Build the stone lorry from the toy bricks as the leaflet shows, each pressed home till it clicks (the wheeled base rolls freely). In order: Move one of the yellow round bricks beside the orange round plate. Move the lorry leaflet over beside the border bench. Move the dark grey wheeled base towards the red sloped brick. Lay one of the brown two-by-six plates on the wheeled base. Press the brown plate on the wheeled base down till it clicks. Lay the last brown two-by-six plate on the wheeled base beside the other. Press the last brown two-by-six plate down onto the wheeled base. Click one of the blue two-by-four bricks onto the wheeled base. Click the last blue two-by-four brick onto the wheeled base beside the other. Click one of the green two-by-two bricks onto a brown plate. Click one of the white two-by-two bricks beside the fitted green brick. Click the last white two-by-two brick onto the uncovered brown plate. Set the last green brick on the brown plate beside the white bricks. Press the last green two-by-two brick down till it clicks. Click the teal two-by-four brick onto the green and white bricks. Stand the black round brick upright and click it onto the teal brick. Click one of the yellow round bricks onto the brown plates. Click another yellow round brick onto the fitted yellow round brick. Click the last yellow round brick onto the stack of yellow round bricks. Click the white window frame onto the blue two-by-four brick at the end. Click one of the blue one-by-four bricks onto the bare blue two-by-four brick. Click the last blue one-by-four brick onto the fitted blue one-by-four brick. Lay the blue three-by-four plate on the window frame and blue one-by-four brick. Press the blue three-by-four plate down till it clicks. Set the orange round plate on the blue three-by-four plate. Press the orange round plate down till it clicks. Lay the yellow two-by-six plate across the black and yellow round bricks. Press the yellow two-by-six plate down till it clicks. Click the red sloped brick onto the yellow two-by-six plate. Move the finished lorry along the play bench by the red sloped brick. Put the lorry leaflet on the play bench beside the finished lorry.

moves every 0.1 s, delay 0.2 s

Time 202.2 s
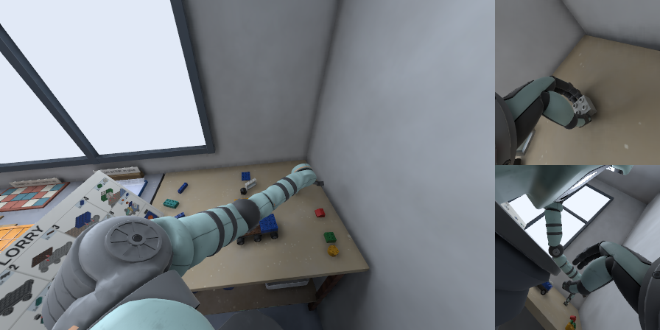C538 R545616242456550575475413543035t513516604i518563606m504564605e547607133 L548651388500600500506500400026t512481604i520442605m506441605e491599318 E540535

L500498499
hold
hold
L499498500
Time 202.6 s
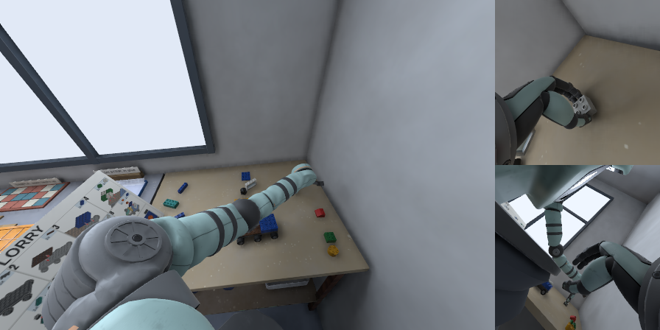C538 R545616242456550575475413543035t513516604i518563606m504564605e547607133 L548651388500600500506500400026t513481604i520442605m506441605e492599318 E540535

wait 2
L499492499
L497485498500502500500
L489480489500508500500
L479477479500515500500e462531491
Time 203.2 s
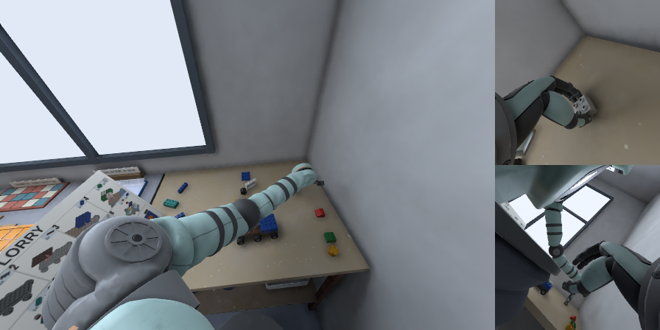C538 R545616242456550575475413543035t513516604i518563606m504564605e547607133 L548650388500600500506500400026t513481604i520442605m506441605e491599318 E540535

L469479470500522500500
L463483463500527500500
L461484461499529500500
L462486461499529500500e446516487
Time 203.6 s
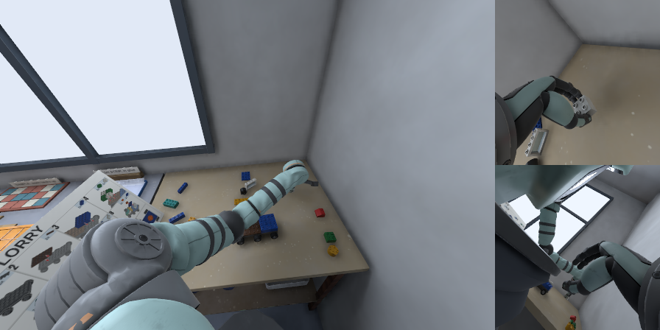C538 R545616242456550575475413543035t513516604i518563606m504564605e547607133 L540641380500600500485500401026t513481604i520442605m506441605e477611314 E540535

L462488461499529501500
L461490461499529501500
L461492461499530500500
L461494460499530500500
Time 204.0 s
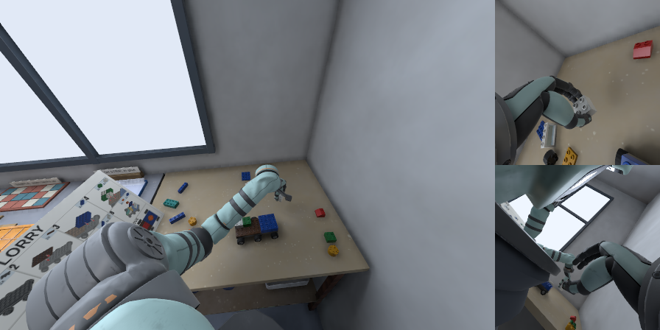C538 R545616242456550575475413543035t513516604i518563606m504564605e547608134 L524635363500600501444501417026t513481604i520442605m506441605e453619307 E540535

L460495460499530501500
L461497461498529501500e449487484
L464498463498528500500e456487483
L468498467499525500500e462487484
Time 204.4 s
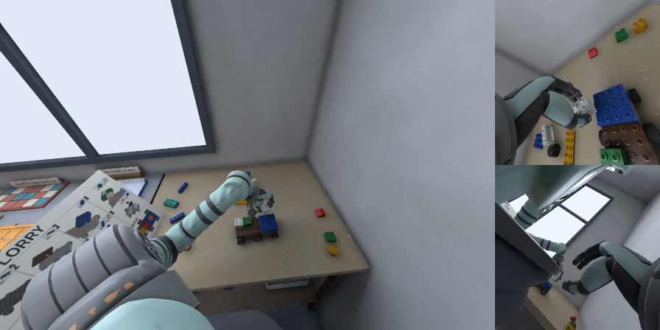C538 R545616242456550575475413543035t513516604i518563606m504564605e547608134 L507633346500600502414501449026t513481604i520442605m506441605e428617301 E540535

L479502478499516500500e476491487
L489505489499508500500e489496491
L496504496499504500500e497499496
L499501499499501501500
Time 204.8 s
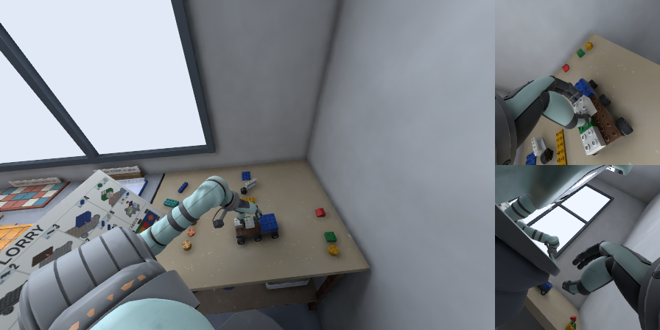C538 R545616242456550575475414543035t513516604i518563606m504564605e547607134 L494632334500600501402500480026t513481604i520442605m506441605e413613294 E540535

hold
Lt503484496m499507498
hold
hold
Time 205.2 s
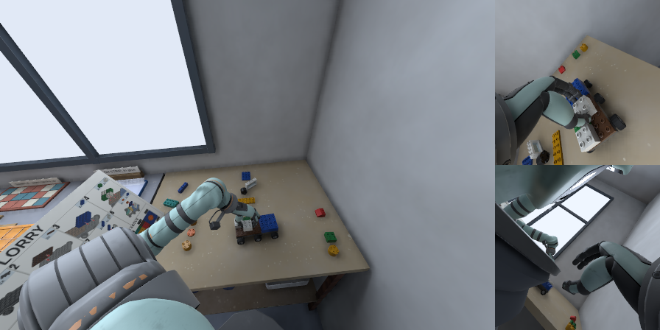C538 R545616242456550575475414543035t513516604i518563606m504564605e547607134 L492634332500600500401500485026t513481604i520442605m506441605e412612293 E540535

hold
L501499499
hold
L501499500
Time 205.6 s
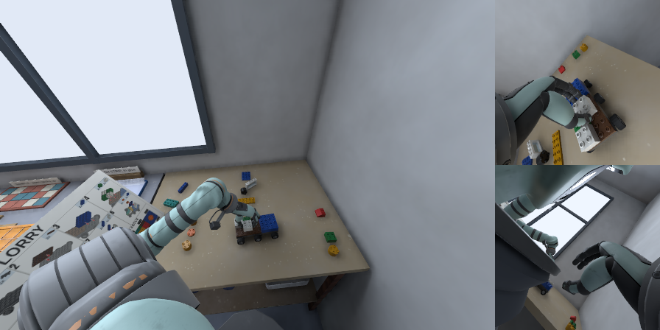C538 R545616242456550575475414543035t513516604i518563606m504564605e547608134 L492634332500600500401500485026t514481604i520442605m505441605e412612293 E540535

hold
hold
L501500501499501499500
L501502501499501498500
L500505501
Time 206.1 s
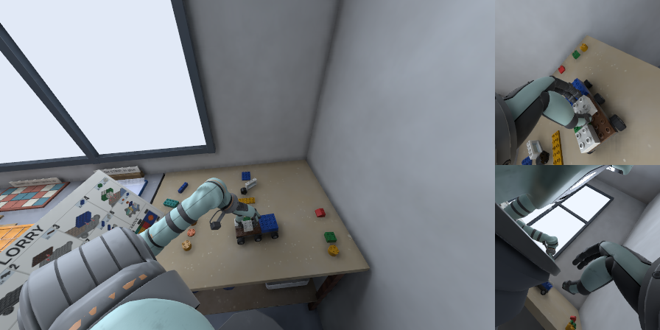C538 R545616242456550575475414543035t513516604i518563606m504564605e547608134 L493634332500600500401500485026t514481604i520442605m505441605e412612293 E540535

L500508500
L500509501t501483496
L500508502
L500505501
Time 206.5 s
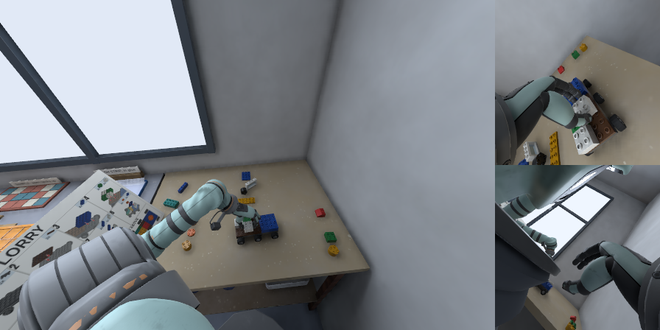C538 R545616242456550575475414543035t513516604i518563606m504564605e547607134 L493637333501600499401501485026t514481604i520442605m505441605e413614292 E540535

L500502500
L500502500
L500502500
hold
